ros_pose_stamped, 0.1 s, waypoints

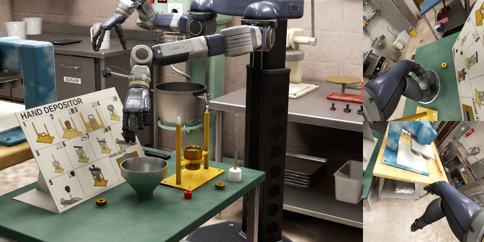R 483 -239 1124, 0 0 -100, 100 0 0, 96, tips 15 -12 123, 21 106 124, 4 106 125, -13 107 122, -28 104 102. L 661 423 957, -1 -1 -100, -52 -85 1, 32, tips 15 -23 125, 24 -71 126, 6 -69 125, -10 -40 66, -21 -39 59. Base. Camera 1233 1873 1419, -44 -86 -26, -89 45 0
right_pose: {position: {x: 0.4826, y: -0.2386, z: 1.1244}, orientation: {x: 0.708, y: 0.706, z: 0.001, w: 0.001}}
right_gripper: {position: 0.0960}
right_thumb: {thumb_x: 0.0150, thumb_y: -0.0120, thumb_z: 0.1231}
right_index: {index_x: 0.0211, index_y: 0.1057, index_z: 0.1242}
right_middle: {middle_x: 0.0040, middle_y: 0.1063, middle_z: 0.1253}
right_ring: {ring_x: -0.0125, ring_y: 0.1067, ring_z: 0.1216}
right_little: {little_x: -0.0281, little_y: 0.1044, little_z: 0.1022}
left_pose: {position: {x: 0.6614, y: 0.4230, z: 0.9568}, orientation: {x: 0.963, y: -0.270, z: -0.002, w: 0.003}}
left_gripper: {position: 0.0319}
left_thumb: {thumb_x: 0.0148, thumb_y: -0.0231, thumb_z: 0.1248}
left_index: {index_x: 0.0238, index_y: -0.0711, index_z: 0.1257}
left_middle: {middle_x: 0.0063, middle_y: -0.0687, middle_z: 0.1254}
left_ring: {ring_x: -0.0097, ring_y: -0.0400, ring_z: 0.0657}
left_little: {little_x: -0.0210, little_y: -0.0393, little_z: 0.0593}
base: {forward: 0.0000, left: 0.0000, turn_left: 0.000}

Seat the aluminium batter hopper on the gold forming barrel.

right_pose: {position: {x: 0.4826, y: -0.2389, z: 1.1244}, orientation: {x: 0.707, y: 0.707, z: 0.001, w: 0.003}}
right_thumb: {thumb_x: 0.0149, thumb_y: -0.0120, thumb_z: 0.1231}
left_pose: {position: {x: 0.6697, y: 0.4492, z: 0.9468}, orientation: {x: 0.945, y: -0.328, z: 0.001, w: 0.001}}
left_gripper: {position: 0.0260}
left_thumb: {thumb_x: 0.0148, thumb_y: -0.0260, thumb_z: 0.1248}
left_index: {index_x: 0.0238, index_y: -0.0670, index_z: 0.1252}
left_middle: {middle_x: 0.0063, middle_y: -0.0661, middle_z: 0.1253}
left_ring: {ring_x: -0.0098, ring_y: -0.0401, ring_z: 0.0658}
left_little: {little_x: -0.0207, little_y: -0.0392, little_z: 0.0593}
base: {forward: 0.0001, left: -0.0001, turn_left: 0.000}
